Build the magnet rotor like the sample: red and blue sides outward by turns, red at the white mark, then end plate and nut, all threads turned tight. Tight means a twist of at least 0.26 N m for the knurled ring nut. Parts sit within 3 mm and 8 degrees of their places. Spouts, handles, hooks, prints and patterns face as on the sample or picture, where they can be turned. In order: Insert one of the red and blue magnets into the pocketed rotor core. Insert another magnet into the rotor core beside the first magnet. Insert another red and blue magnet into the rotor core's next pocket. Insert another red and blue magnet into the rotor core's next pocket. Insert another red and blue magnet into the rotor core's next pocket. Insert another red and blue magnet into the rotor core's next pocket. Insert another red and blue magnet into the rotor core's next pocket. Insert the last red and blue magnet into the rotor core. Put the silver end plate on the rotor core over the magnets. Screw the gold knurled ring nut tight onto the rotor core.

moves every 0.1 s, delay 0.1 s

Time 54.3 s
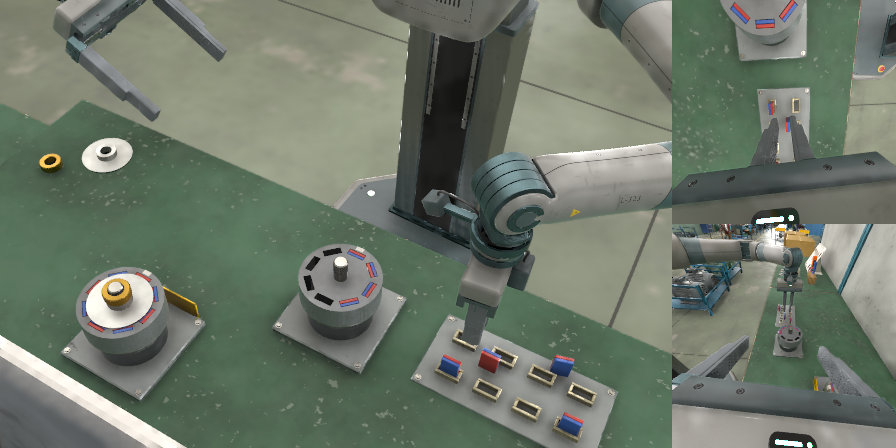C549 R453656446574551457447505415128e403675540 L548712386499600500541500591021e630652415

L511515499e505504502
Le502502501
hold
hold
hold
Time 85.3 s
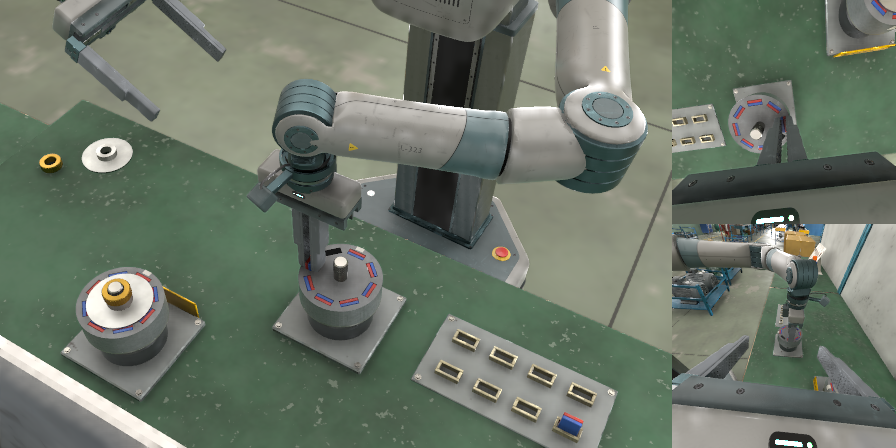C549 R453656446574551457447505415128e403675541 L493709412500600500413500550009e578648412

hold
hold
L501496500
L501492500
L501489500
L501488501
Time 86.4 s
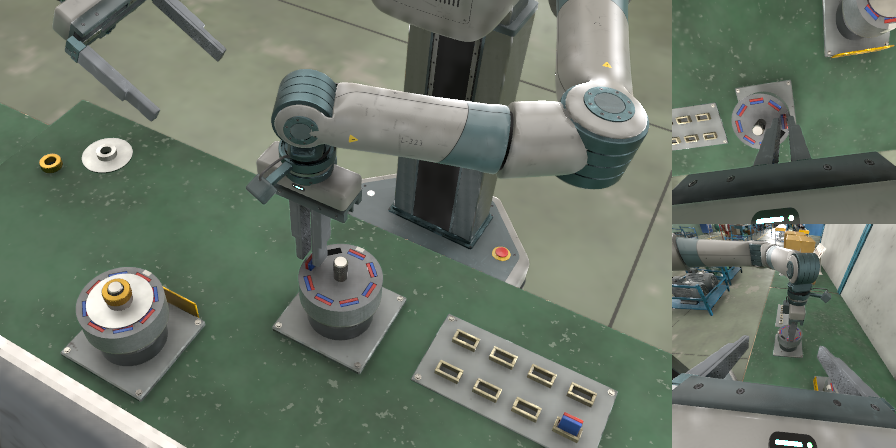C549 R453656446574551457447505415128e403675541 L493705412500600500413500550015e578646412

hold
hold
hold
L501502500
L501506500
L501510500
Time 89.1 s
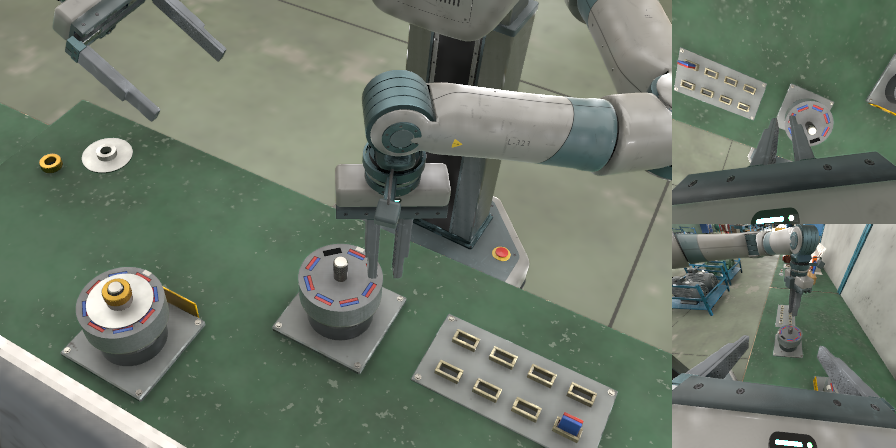C549 R453656446574551457447505415128e403675541 L519694396500600500400500495021e602641410

L549514472500476500500
L549514472500476500500
L549514472500476500500
L549514472500476500500
L549514472500476499500e530506506
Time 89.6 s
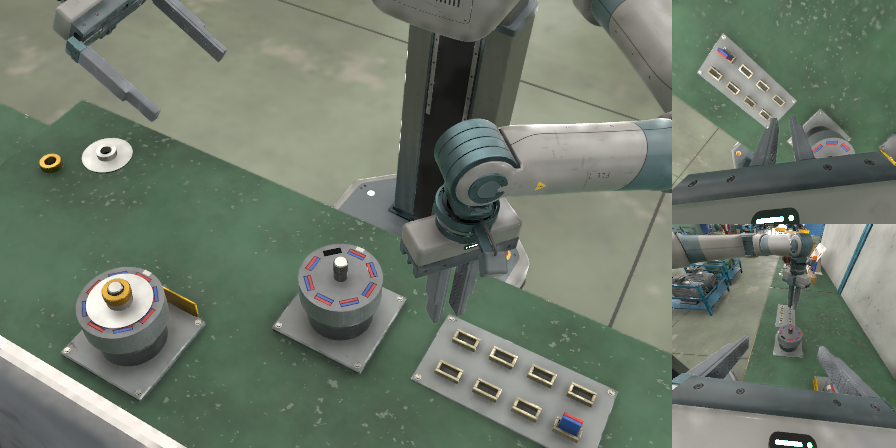C549 R453656446574551457447505415128e403675541 L539701384499600500408500462021e619645412

L548514472499475499500e529504508
L548514472499475499500
L548514473499476500500
L549514472500476500500
L549515472500476500500
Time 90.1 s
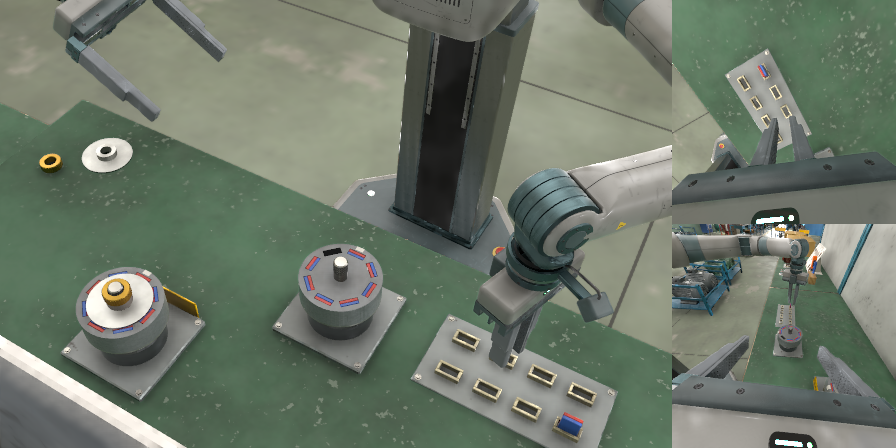C549 R453656446574551457447505415128e403675541 L558707372500600500426500433021e631647416

L548518472500478500500
L546522474499481500500
L535524481499487500500
L522523488499492500500e505505502
L510516495e500502500
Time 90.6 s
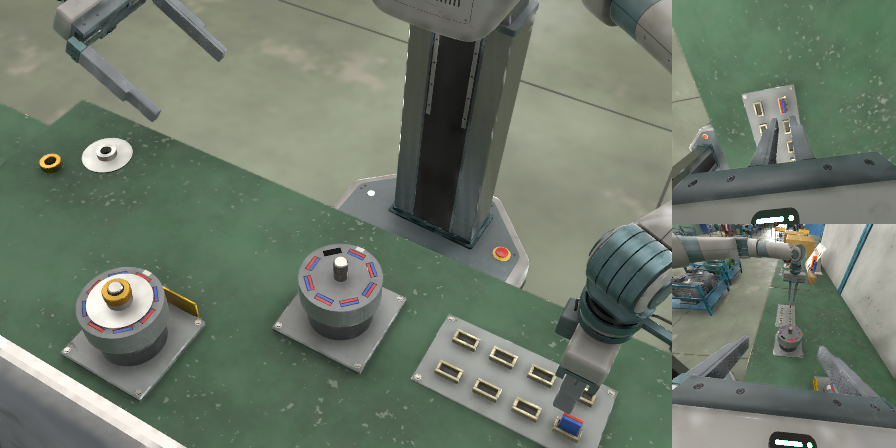C549 R453656445574551457447505415128e403675541 L576715361499600500448500415021e640651419

Le498500499
hold
hold
hold
hold
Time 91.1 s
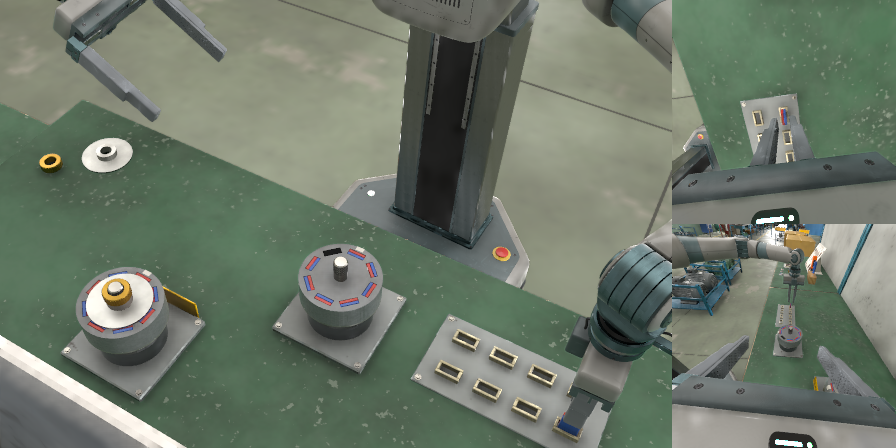C549 R453656445574551457447505415128e403675540 L579719359499600500450500413021e641651419

hold
L499499502
L498498502
hold
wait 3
L500507501500501500500
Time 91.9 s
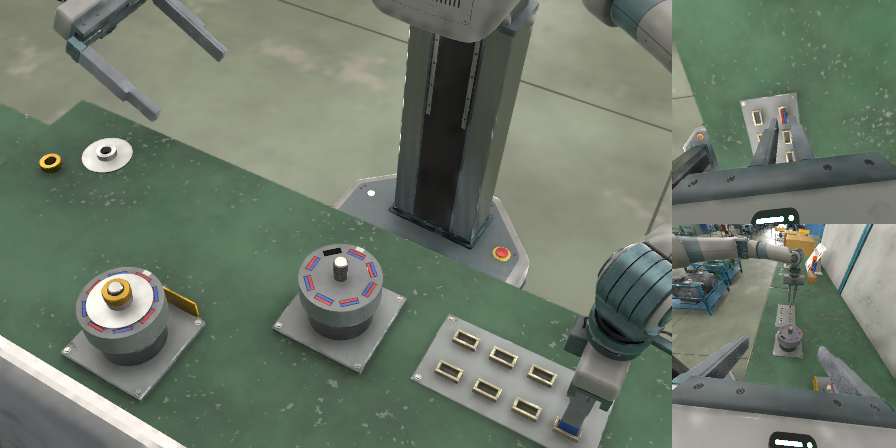C549 R453656445574551457447505415128e403675540 L578719360500600500450500413021e641651419

L500515501
L500521501
L500521501500501499500
L500514501
hold
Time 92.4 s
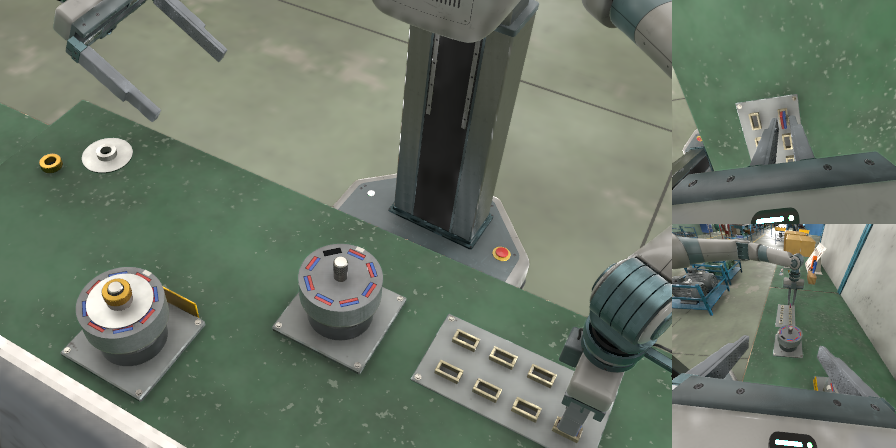C549 R453656445574551457447505415128e403675540 L578726359500600500449500414021e640653419

hold
L500499502500500500479
hold
L500499501
hold
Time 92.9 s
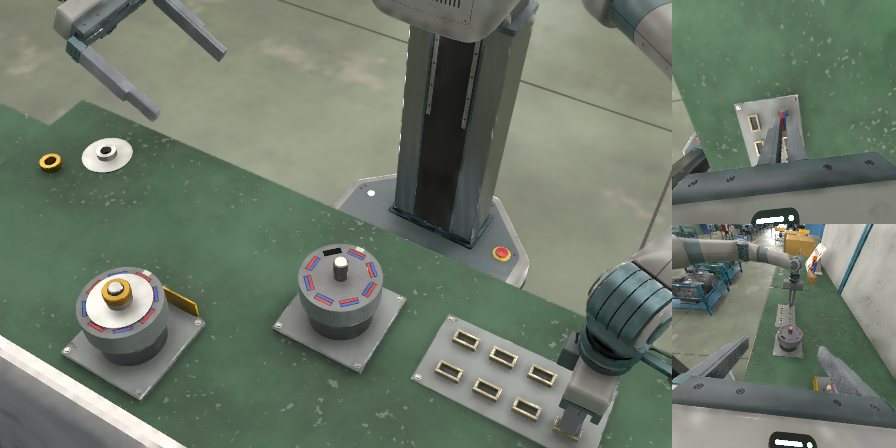C549 R453656445574551457447505415128e403675540 L579727360500600500449500414009e640654419

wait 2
L500487501
L498475503
L490463509499506501500
L481459516500512500500
L475463520500519500500
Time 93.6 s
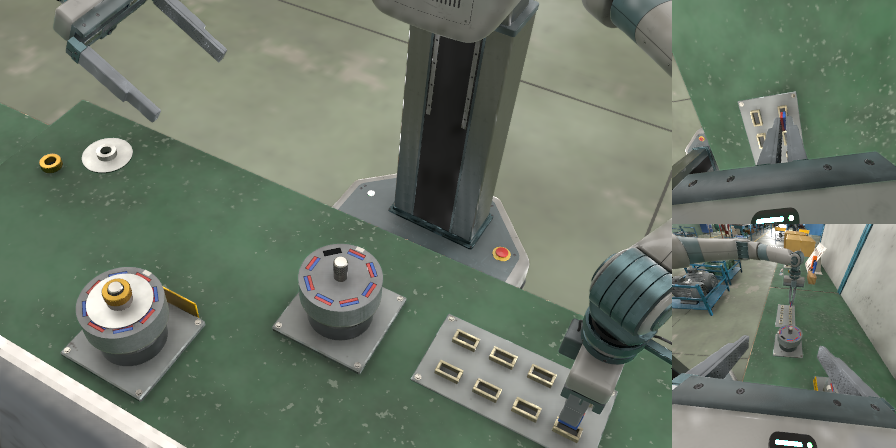C549 R453656445574551457447506415128e403675540 L577720361500600500447500415009e640652419

L472471521500522500500
L472478521500524500500
L472483522500525500500
L472485522500525500500
L472486522500525500500e485493494
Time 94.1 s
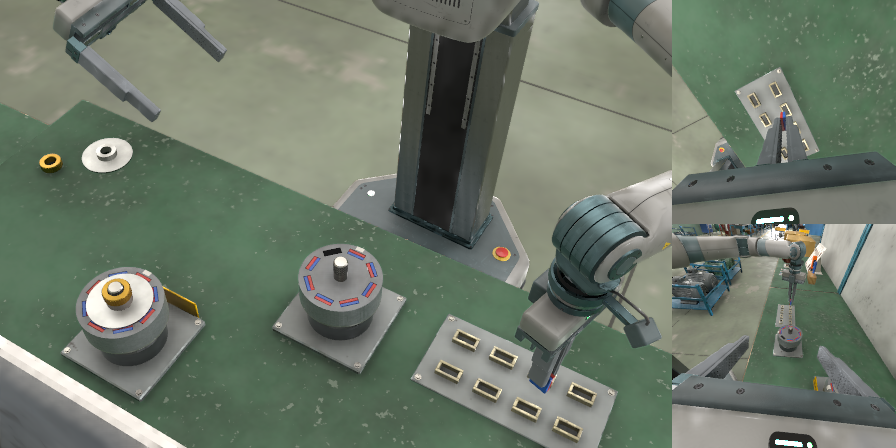C549 R453656445574551457447506415128e403675540 L566710369500600500423500436009e637649418

L472486522500525500500
L471487522500525500500
L472488523501525500500
L472488522501525500500
L471488522501525500500
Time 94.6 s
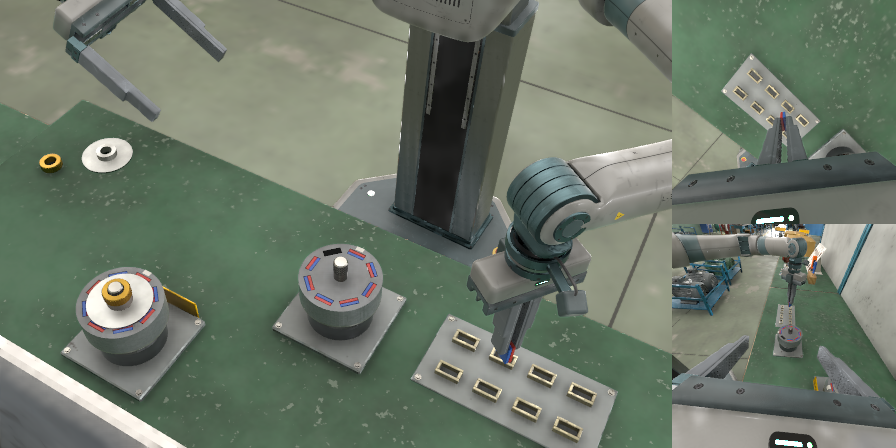C549 R453656445574551457447505415128e403675540 L555705377500600500406500466009e632646416

L471488522500525500500
L471488523500525500500
L472488523500525500500
L472489523500525500500
L472489522500525500500e477493495
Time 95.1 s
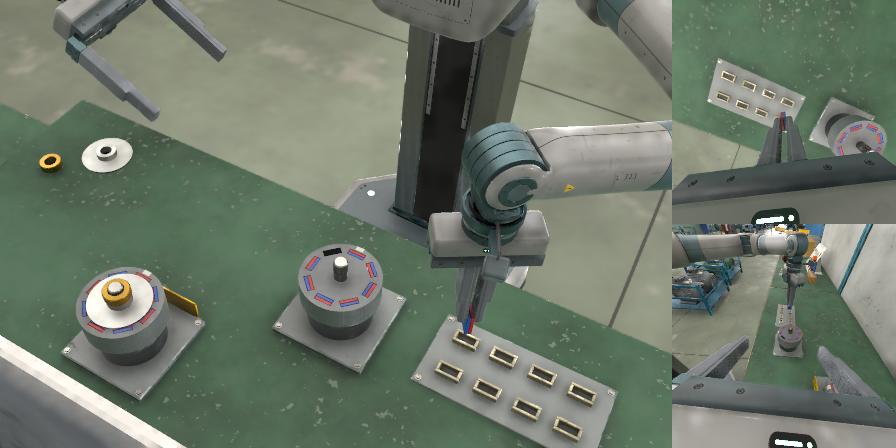C549 R453656446574551457447505415128e403675540 L543701386500600500400500500009e624645413

L471489522500525500500
L471488522500525500500
L471488523500525501500
L472488522500525501500
L472489522500525500500
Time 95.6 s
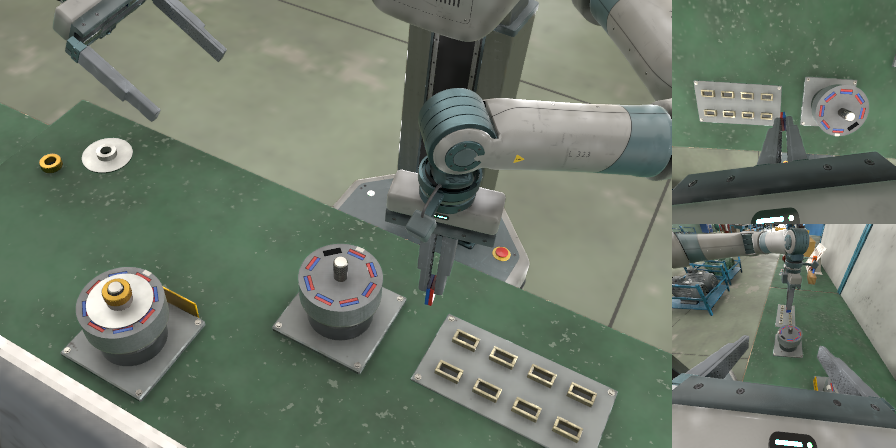C549 R453656446574551457447505415128e403675540 L532696394500600500406500535009e615642412

L472489522500525500500
L471489523500525500500
L471489523500525500500
L472489523500525500500
L471490523500525500500
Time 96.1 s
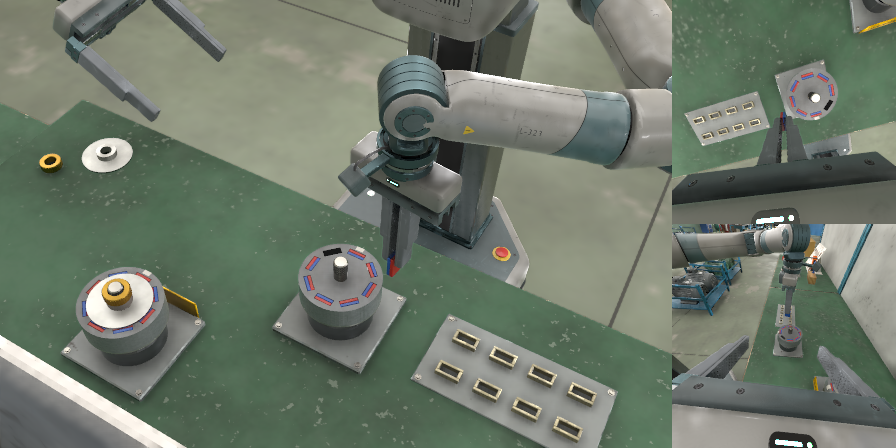C549 R453656446574551457447505415128e403675541 L520693403500600500424500565009e605641411

L471492522500525500500e470494500
L471494522500525500500
L471498522500525500500
L471503523500524501500
L472513522500524501500
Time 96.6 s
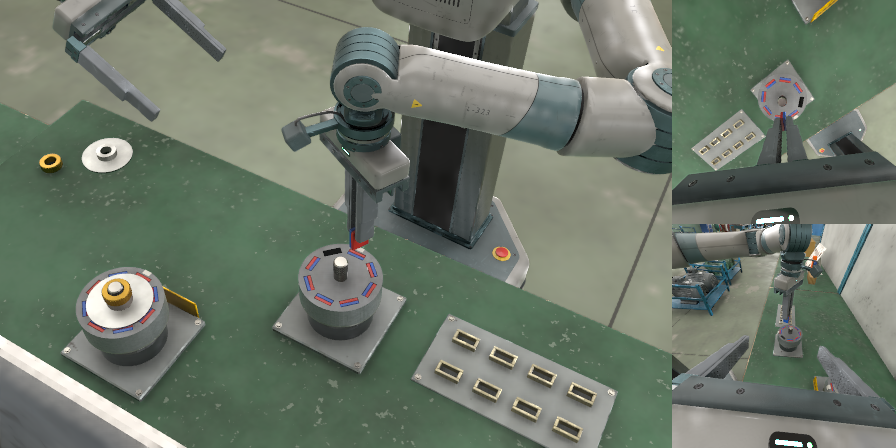C549 R453656446574551457447505415128e403675541 L508690411500600500451500587009e593639411

L474522521500522501500
L481526516500517500500
L490525510500510500500
L496518505
L500511502
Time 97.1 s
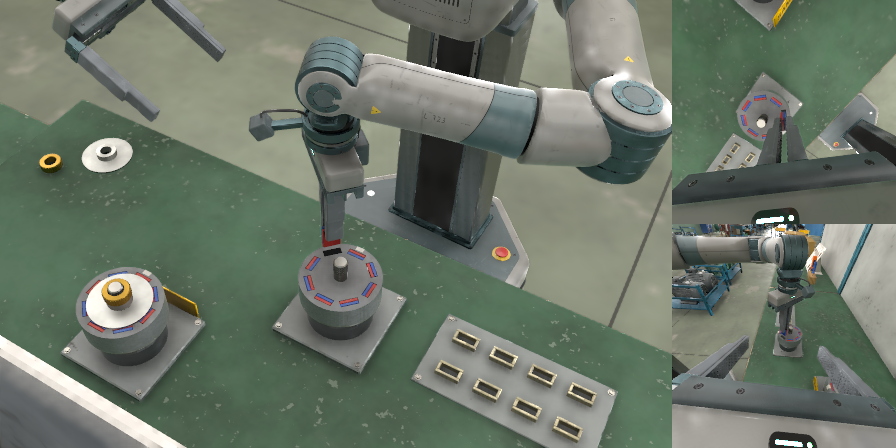C549 R453656446574551457447505415128e403675541 L500699418500600500473500596009e584643411

hold
hold
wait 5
L502499500
hold
hold
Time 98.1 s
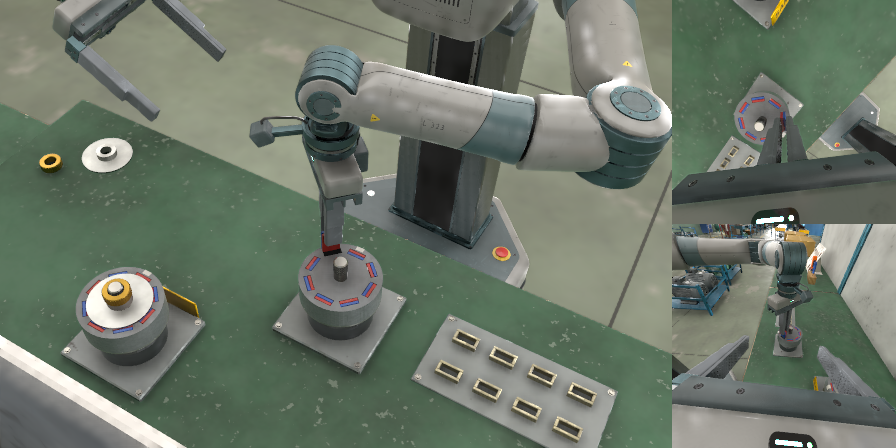C549 R453656446574551457447505415128e403675541 L500701418500600500474500597009e584645411

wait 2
L502500501
L503503501
L503505501
L502506501
L501506501
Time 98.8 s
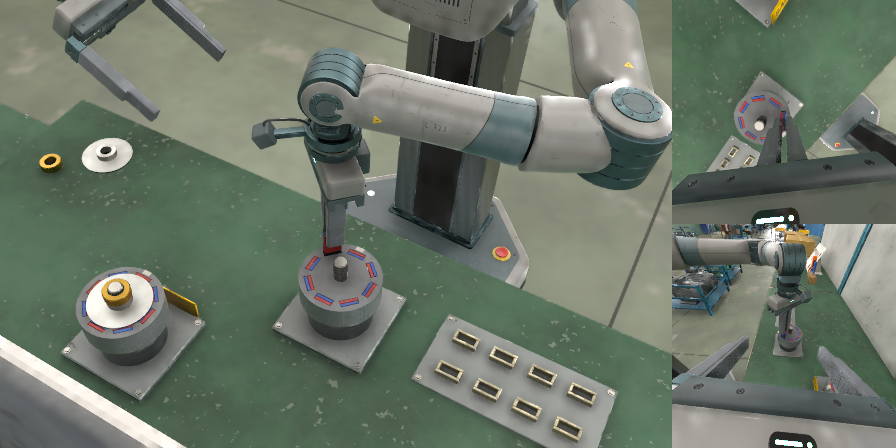C549 R453656446574551457447505415128e403675541 L501702418500600500474500597009e585646411

L501506501
L501507501
L501507501
L501508501
L501508500
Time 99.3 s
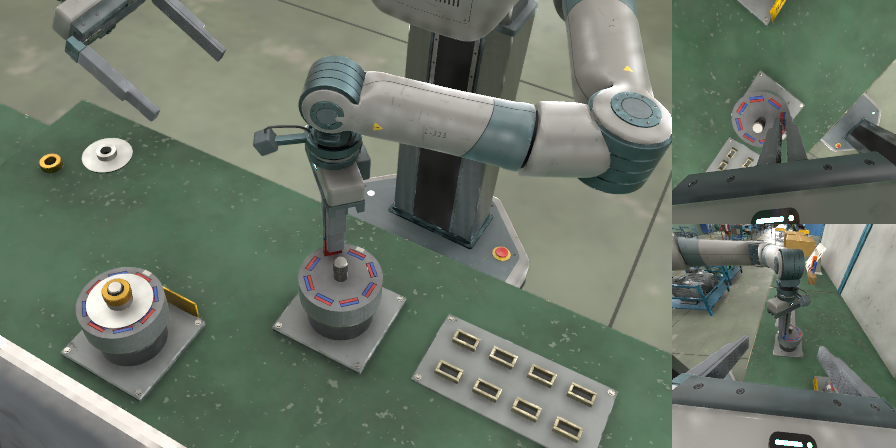C549 R453656446574551457447505415128e403675541 L501705418500600500474500597009e585647411

L501508500
L501508500
L501507501
hold
hold
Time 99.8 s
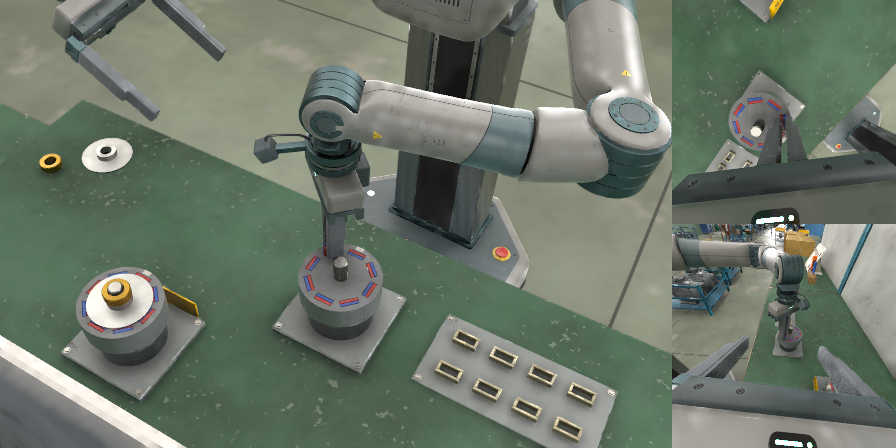C549 R453656446574551457447505415128e403675541 L501708418500600500474500597009e585649411

hold
hold
L501500500500500500510
L501500500500500500506
hold
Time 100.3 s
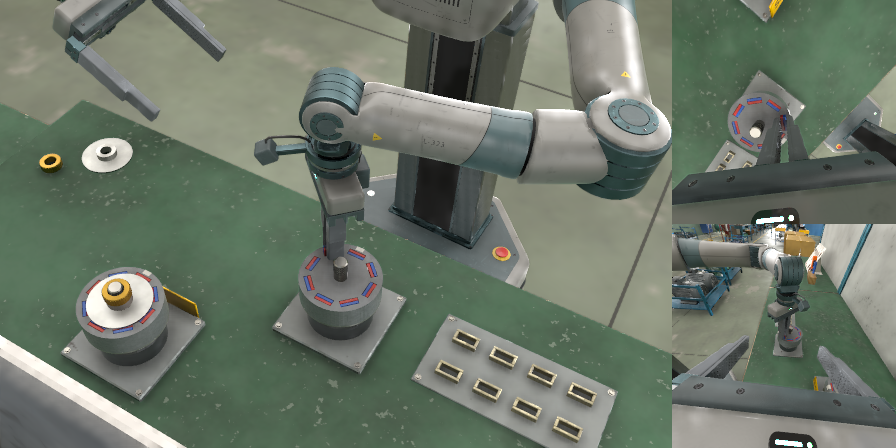C549 R453656446574551457447505415128e403675541 L501709418500600500474500597018e585650411

L501499501
L501498501
L501494501
L501490501
L501488501
L501489501
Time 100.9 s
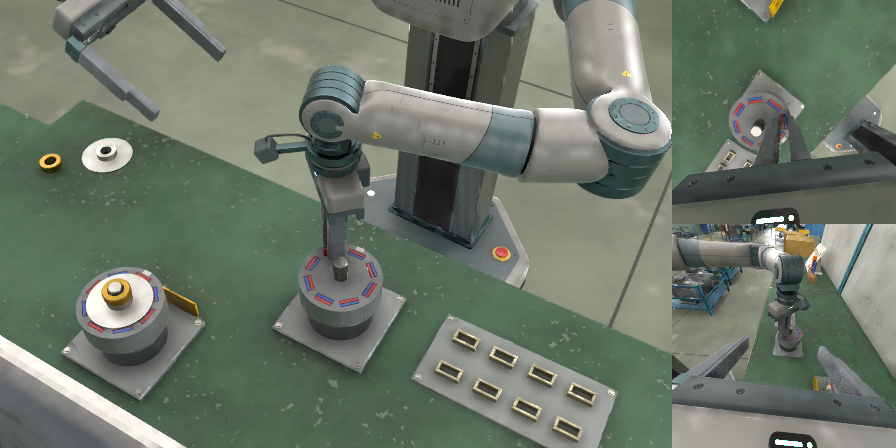C549 R453656446574551457447505415128e403675541 L501707418500600500474500597015e585649411

L501492501
hold
hold
L501499501500500500485
hold
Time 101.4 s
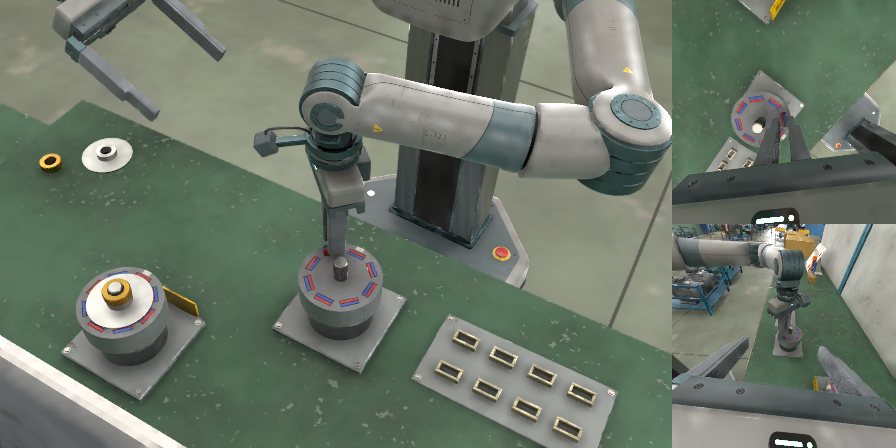C549 R453656446574551457447505415128e403675541 L501705418500600500474500597015e585648411

hold
hold
L500500500e499497500
L500504500
L501508500
L501512501
